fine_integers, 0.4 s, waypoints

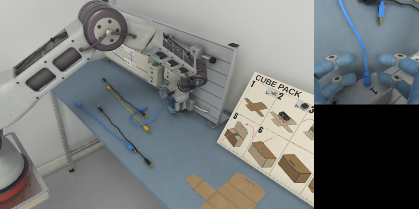R 975 -46 50, 7 56 -82, 2 82 57, 37, tips 18 -27 132, 18 26 130, -18 26 130, -18 -26 130. Base. Camera 333 -640 635, 57 59 -57, 74 -67 5
97468,-4598,5043,622,29392,9124,3729,1849,-2729,13163,1842,2600,13003,-1842,2585,13044,-1842,-2568,13034,0,0,0

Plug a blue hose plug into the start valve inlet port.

94546,-6655,7404,-1156,29037,6814,3436,1848,-2545,13098,1842,2535,13106,-1842,2596,13079,-1842,-2585,13068,-20,4,-3
